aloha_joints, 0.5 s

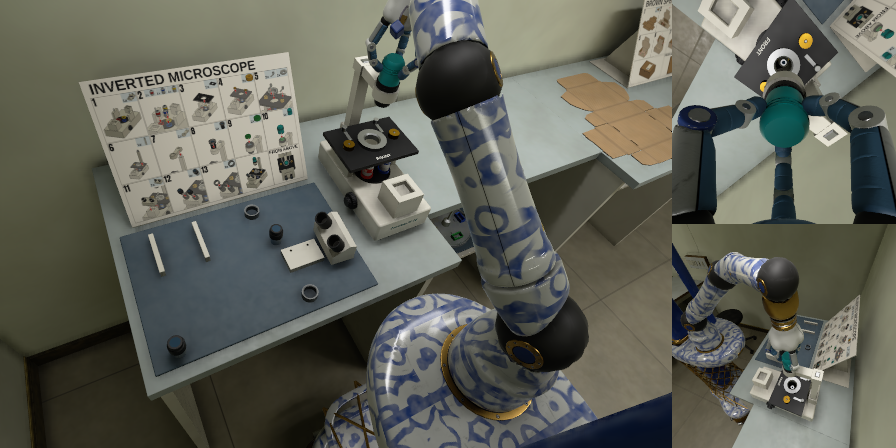R joints -22 46 -69 56 44 98 -43, 598 -78 332, 3 0 -100, 97 22 3, 39, tips 0 -27 145, 24 14 145, -24 13 145. Torso joints 578. Base. Camera 11 409 754, 50 -37 -78, -44 -89 14
[-0.376, 0.806, -1.205, 0.983, 0.767, 1.714, -0.755, 0.27, 0.000, -0.027, 0.145, 0.024, 0.014, 0.145, -0.024, 0.013, 0.145, 0.578, 0.000, 0.000, 0.000]

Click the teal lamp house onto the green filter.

[-0.377, 0.807, -1.204, 0.987, 0.767, 1.711, -0.756, 0.43, 0.000, -0.043, 0.146, 0.037, 0.021, 0.146, -0.037, 0.021, 0.146, 0.577, 0.000, 0.000, 0.000]
